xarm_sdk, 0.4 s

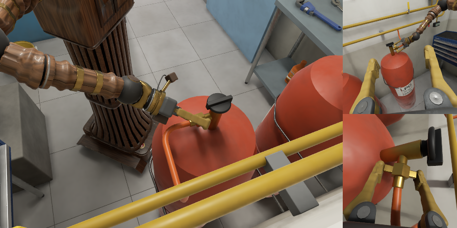R 600 -321 1189, 88 20 -43, 47 -45 76, 67. L 380 84 1389, 34 -94 -7, -93 -35 7, 100. Camera 653 -667 1756, -19 50 -84, 92 40 3
right.set_servo_cartesian([599.5, -321.2, 1189.3, 119.3, -29.7, 87.4])
right.set_gripper_position(572)
left.set_servo_cartesian([380.2, 84.3, 1388.7, 134.9, -84.2, -24.6])
left.set_gripper_position(850)

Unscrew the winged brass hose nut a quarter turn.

right.set_servo_cartesian([599.5, -322.7, 1188.3, 98.2, -9.1, 94.7])
right.set_gripper_position(490)
left.set_servo_cartesian([380.6, 83.5, 1388.7, 135.1, -84.2, -24.8])
